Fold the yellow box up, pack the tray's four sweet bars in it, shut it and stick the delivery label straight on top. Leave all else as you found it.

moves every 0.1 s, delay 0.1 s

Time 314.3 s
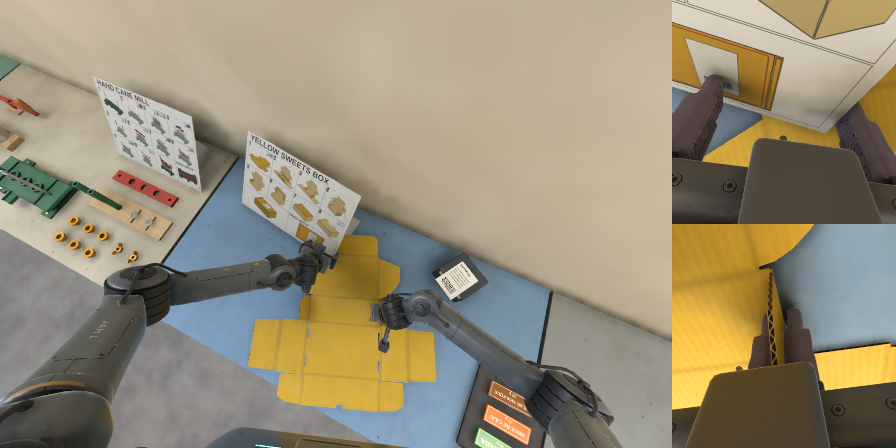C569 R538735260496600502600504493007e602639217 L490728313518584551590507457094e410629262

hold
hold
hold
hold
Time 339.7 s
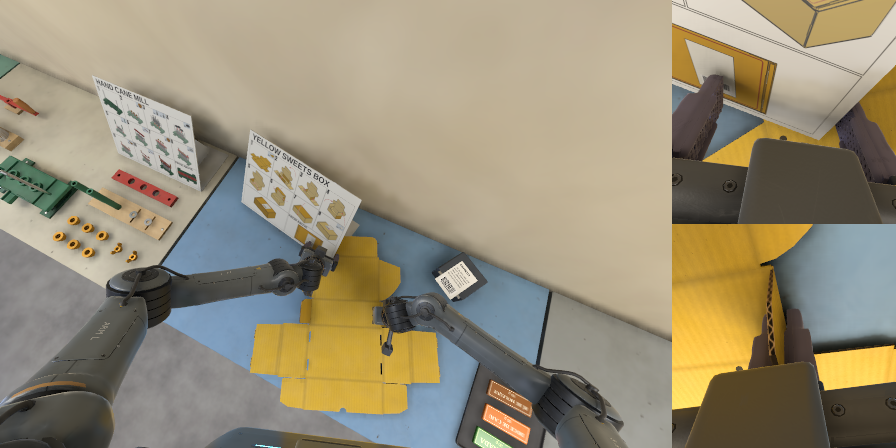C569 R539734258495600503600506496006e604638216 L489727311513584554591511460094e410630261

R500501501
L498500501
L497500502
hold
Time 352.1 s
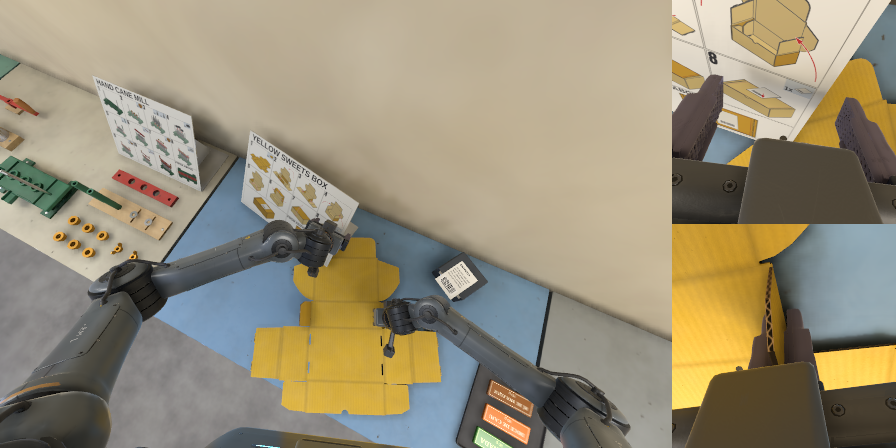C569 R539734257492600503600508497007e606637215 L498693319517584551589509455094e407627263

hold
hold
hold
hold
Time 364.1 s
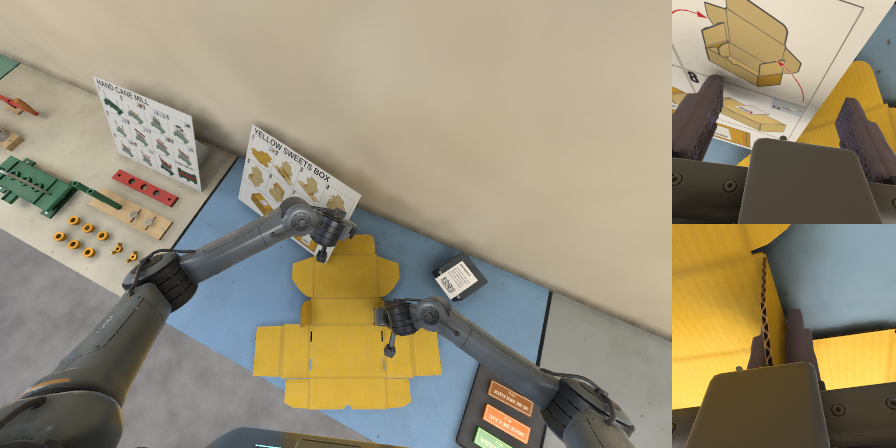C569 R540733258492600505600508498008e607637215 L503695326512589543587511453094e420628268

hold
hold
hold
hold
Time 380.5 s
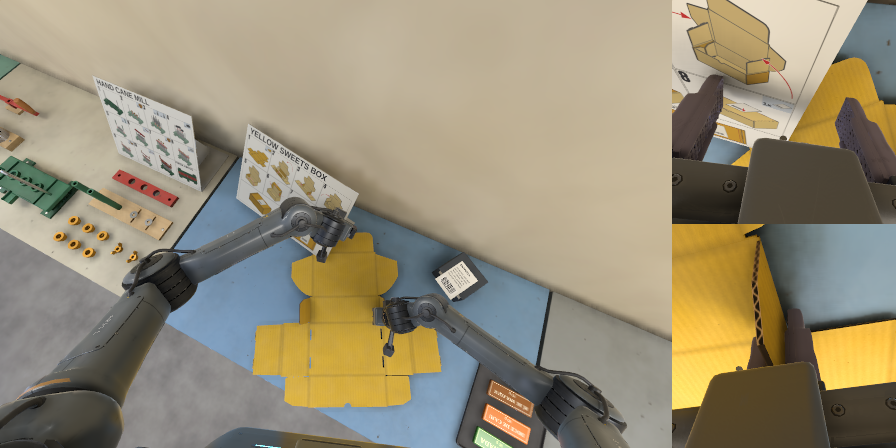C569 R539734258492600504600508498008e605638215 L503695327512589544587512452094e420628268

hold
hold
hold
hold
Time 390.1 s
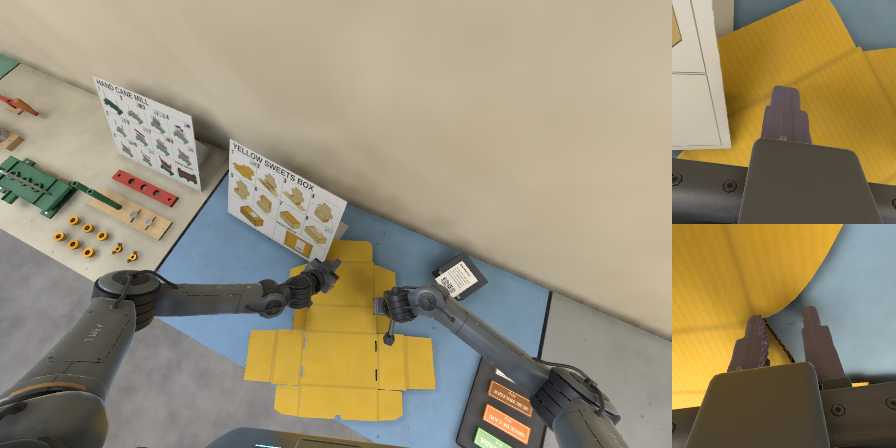C569 R539733265492600505600508498030e604638218 L503721299548571552576495436000e405629260

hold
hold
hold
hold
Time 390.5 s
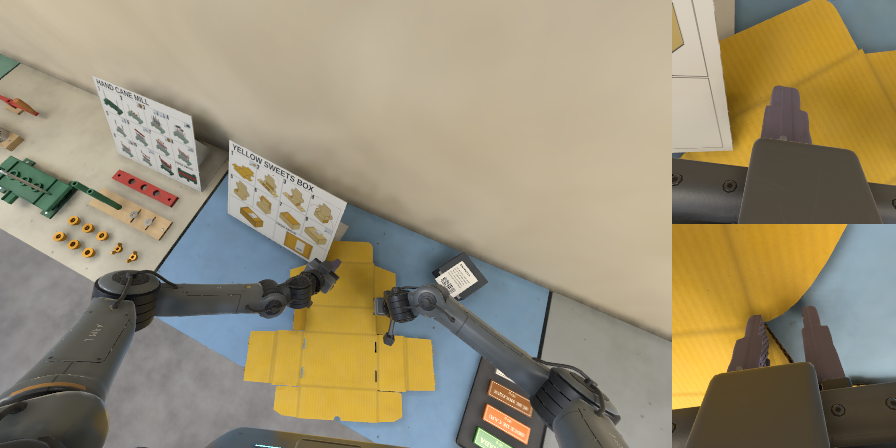C569 R539733265492600505600508498030e604638218 L503721299548571552576495436000e405629260

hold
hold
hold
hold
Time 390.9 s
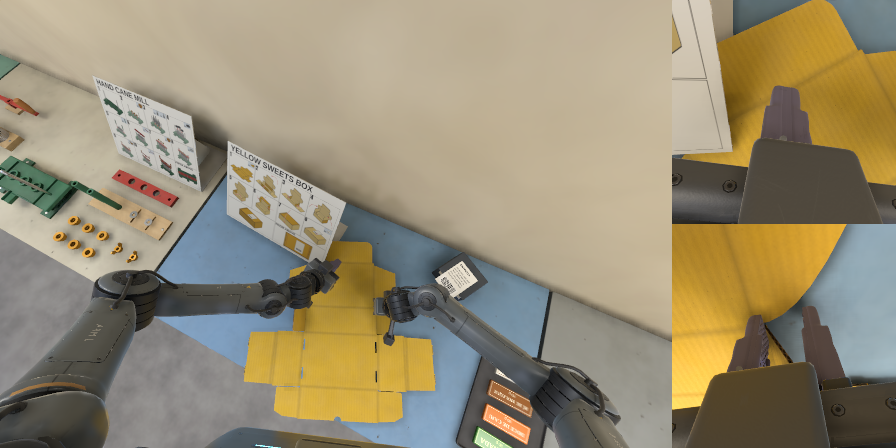C569 R539733265492600505600508498030e604638218 L503721299548571552576495436000e405629260

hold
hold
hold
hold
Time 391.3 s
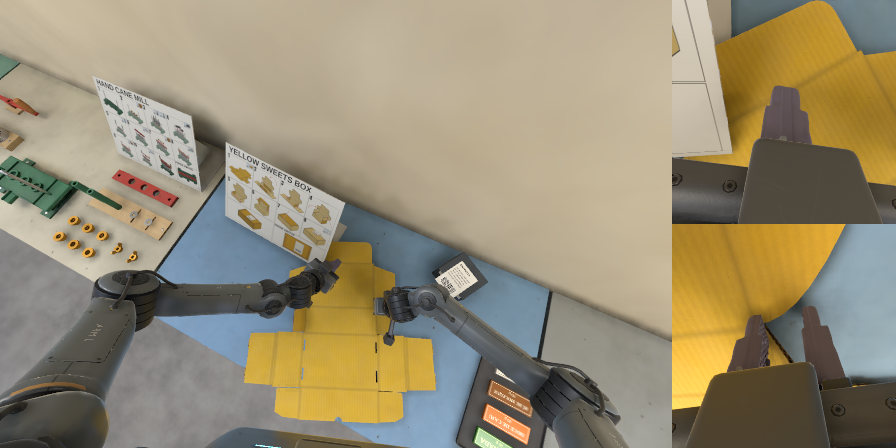C569 R539733265492600505600508498030e604638218 L503721299548571552576495436000e405629260

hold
R496502494499500498500 L500503503
R492503488498501496500 L501506506
R489504485497501495500 L501508507500499500500
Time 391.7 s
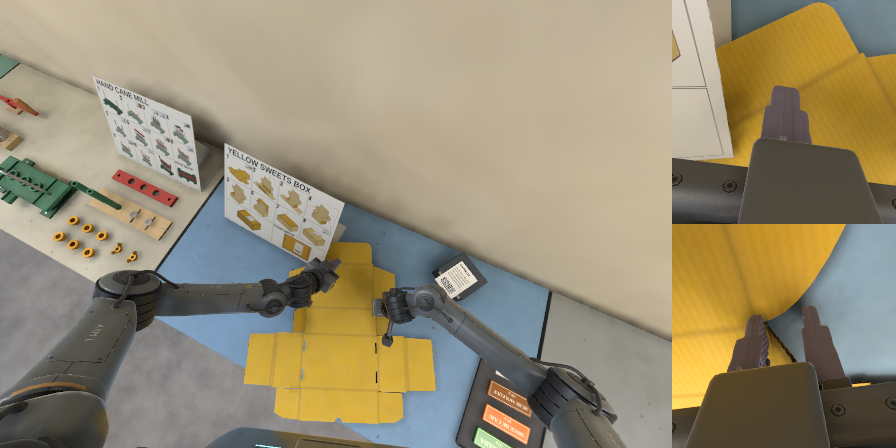C569 R538734263494600504600506497030e603638218 L503722300548570552576495436000e405629260

R491504486497500495470 L501508507
R495503492 L501507507
R498501498 L502507508
R501501500500500499500 L503508508
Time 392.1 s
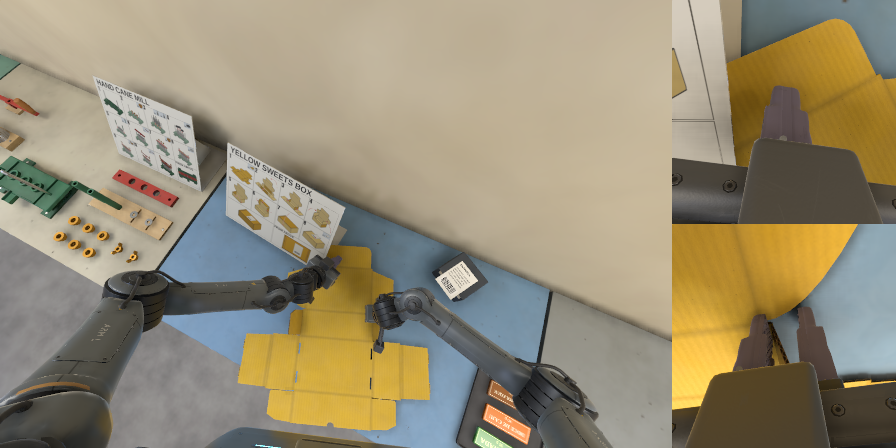C569 R535735259500600501600500497019e598641218 L503726304548570553577495436000e408630260

L502507507
L498506507
L496504508
L494502508
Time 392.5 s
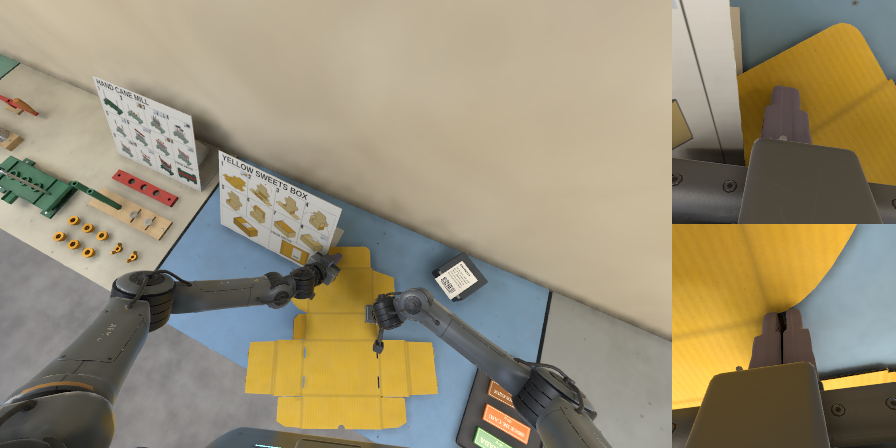C569 R535735259500600501600500497006e598641218 L504729307548571553577495436000e411631260

L493501507
hold
hold
hold
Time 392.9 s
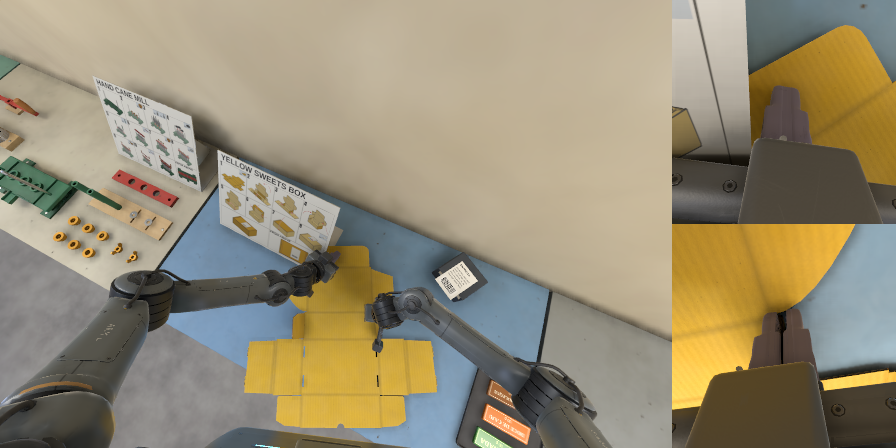C569 R534735260499600501600501497006e598641218 L502729308547570553577495437000e411631260

L496501503
R504502496
hold
hold
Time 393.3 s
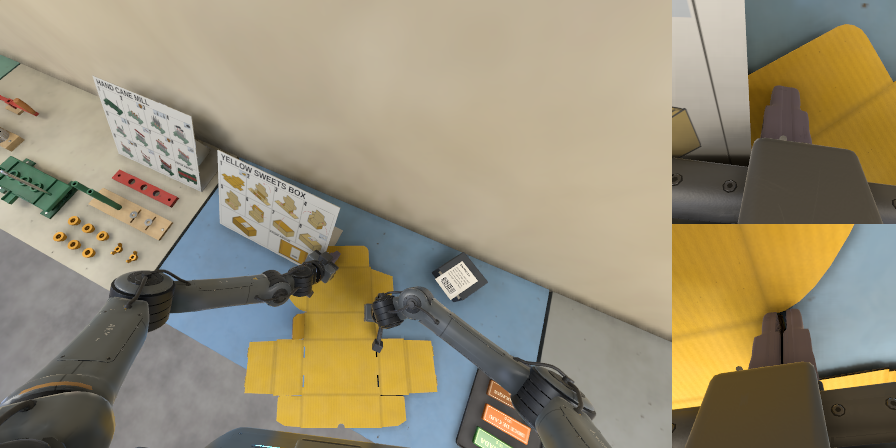C569 R534735259499600501600501496006e597641218 L502729308547571553577496437000e411631260

hold
hold
R504501496 L496500505
R505502495 L496500506
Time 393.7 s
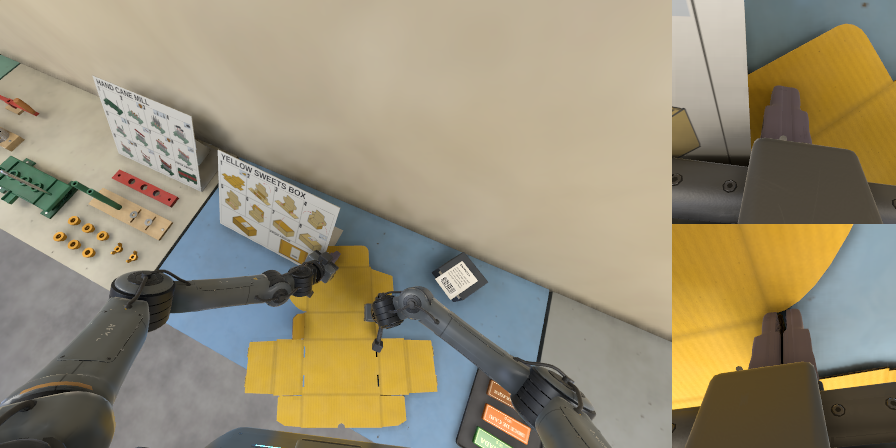C569 R534734259499600501600501496006e597641218 L502729308547571553577496437000e411631260

R506502494 L494501506
R506502493 L494501506
R507503493 L493502506
R507503493 L492503507
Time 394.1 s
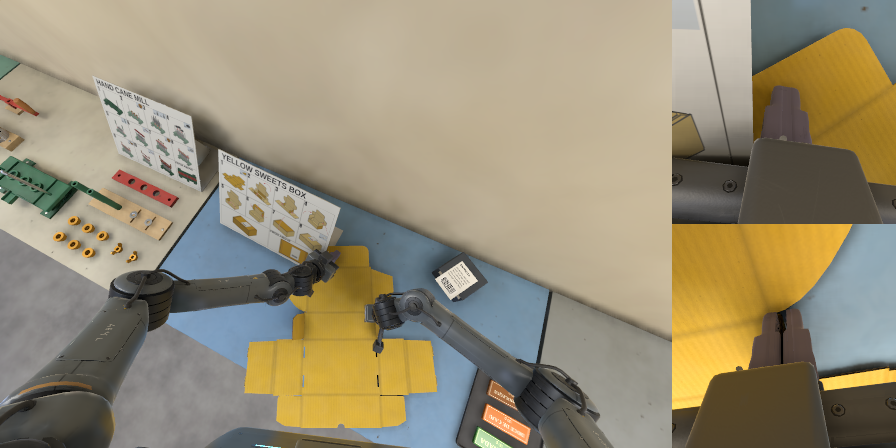C569 R534734259498600502600502496006e599641218 L502728309547570553578496437000e410631260

R508503491 L491503508
R509502491
R510503490 L491503509
hold
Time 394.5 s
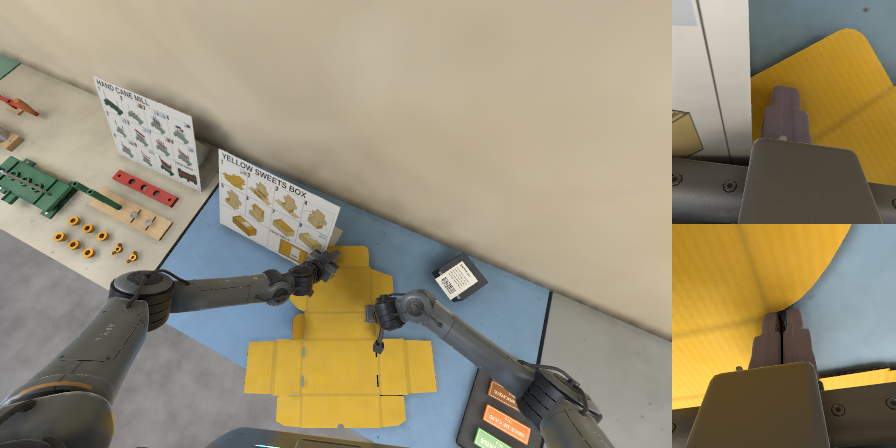C569 R535734259498600502600502496006e599641217 L502728309547571553578496437000e410631260

R509503490 L490503510
Le498495506
hold
hold
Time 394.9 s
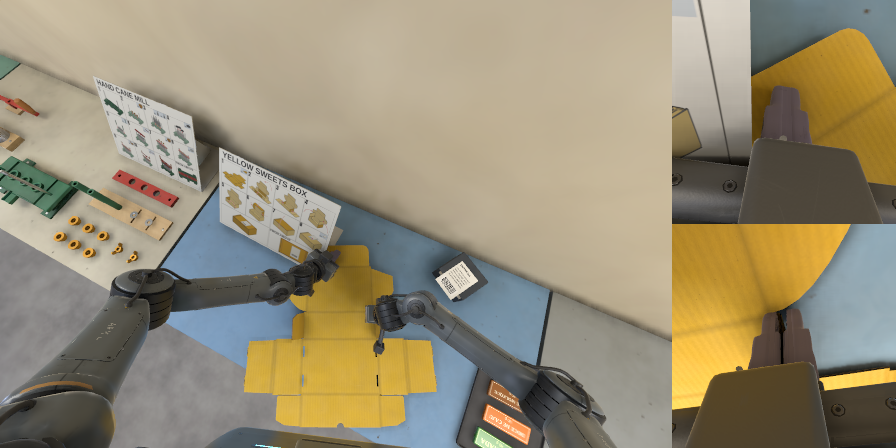C569 R534734259496600504600504496007e600640217 L502728309546570554578496438000e411631261

hold
hold
hold
hold
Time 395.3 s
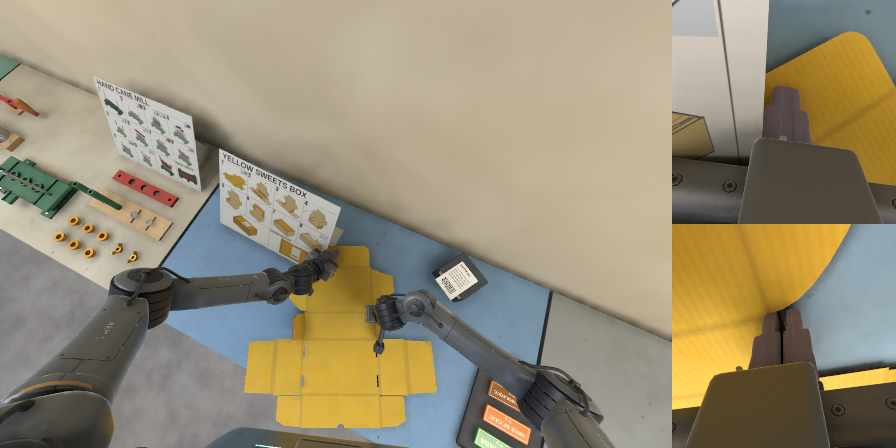C569 R534734259497600502600503496006e599641217 L502728310546571554578496438000e411630261

hold
L491505507
hold
hold
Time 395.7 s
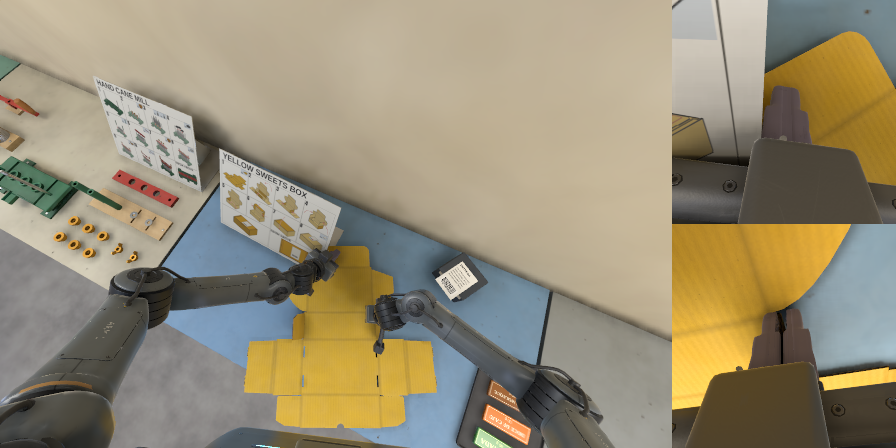C569 R534734259497600502600503496006e599641217 L502728310546571553578496438000e411630261

hold
hold
hold
hold
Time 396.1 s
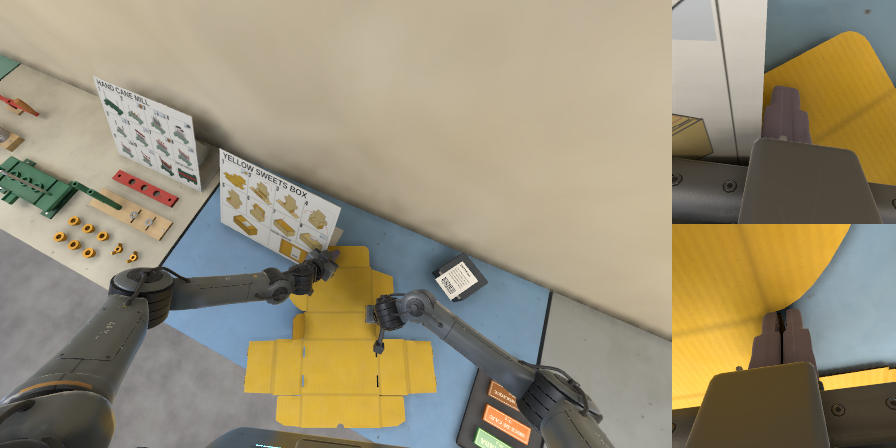C569 R534734259497600502600503496006e599641217 L502728310546571553578496438000e411630261

hold
hold
hold
hold
hold
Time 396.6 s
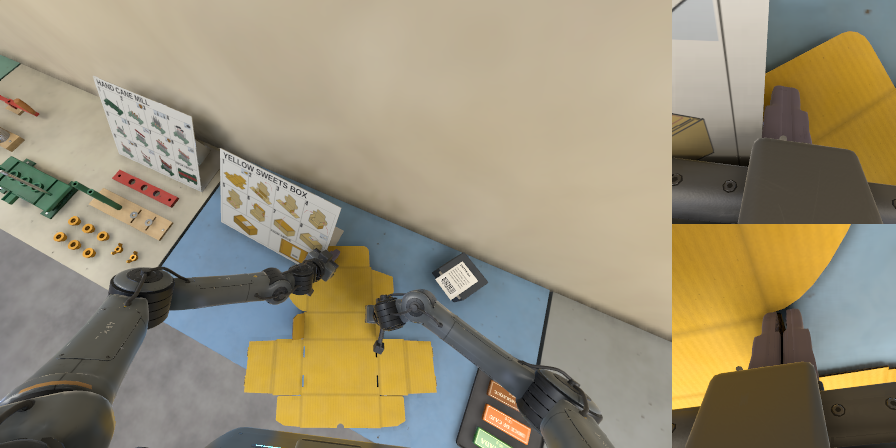C569 R534734259497600502600503496006e599641217 L502728310546571553578496438000e411630261

hold
hold
hold
hold
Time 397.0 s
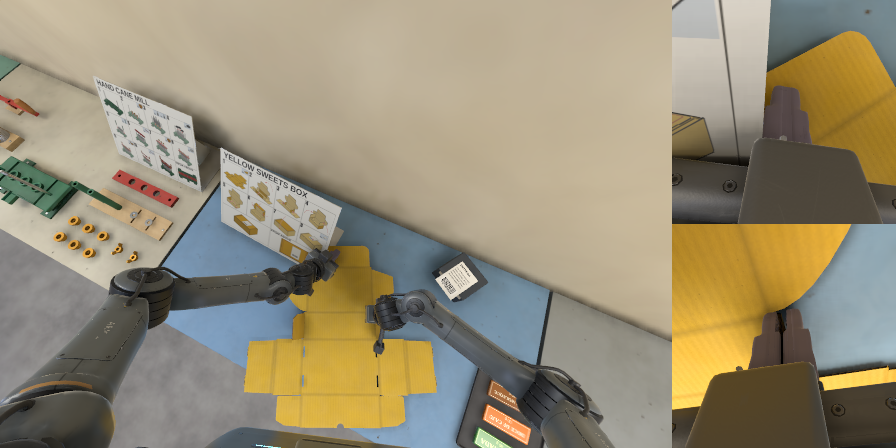C569 R534734259497600502600503496006e599641217 L502728310546571553578496438000e411630261

hold
hold
hold
hold
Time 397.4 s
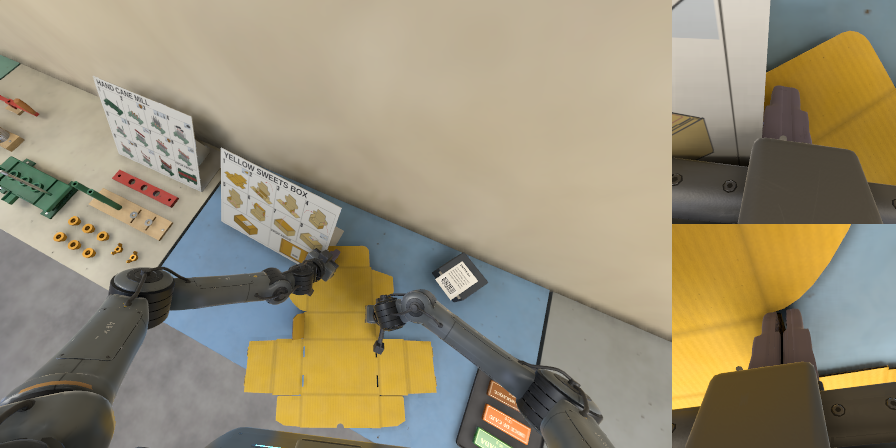C569 R534734259497600502600503496006e599641217 L502728310546571553578496438000e411630261

R510504491498499496500
hold
hold
hold
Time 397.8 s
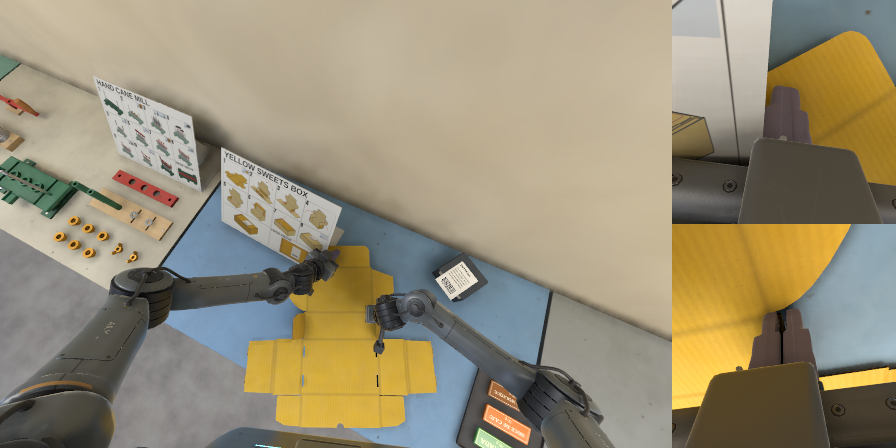C569 R534734259497600502600503496006e600641217 L502728310546571554578496438000e411630261

L490504506
L489504504
L488505501
L487505501
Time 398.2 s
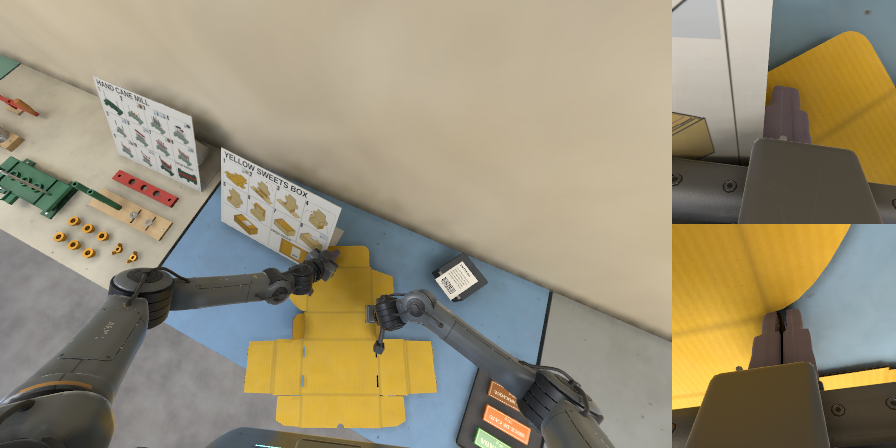C569 R534734259497600502600503496006e599641217 L502728310546571553578496438000e410630261

L487505501
L487505501
L487505500
L487506500
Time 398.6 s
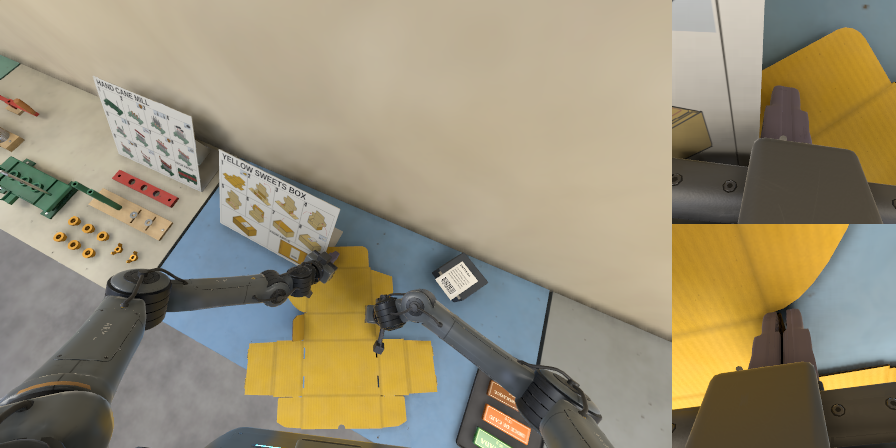C569 R534734259497600501600503496006e599641217 L501728308547571553578495437000e409630261

L486506500
L486505500
L487505501
L487505501
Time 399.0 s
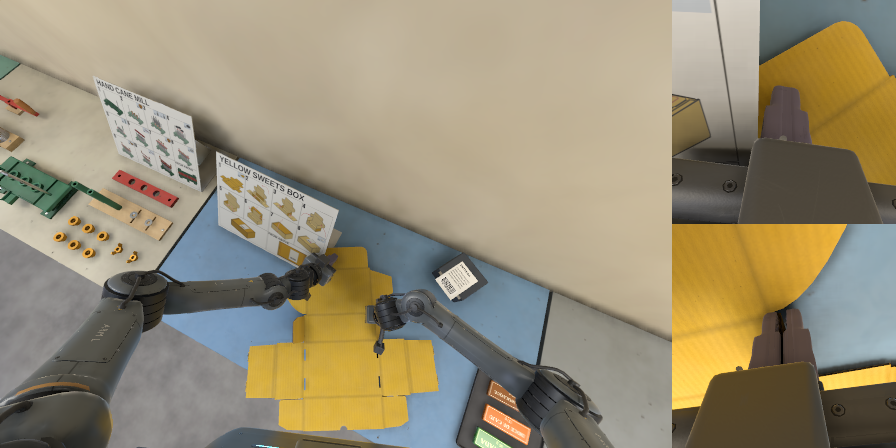C569 R534734258497600501600503496006e599641217 L500728306547571553578495437000e408630260

hold
hold
hold
hold
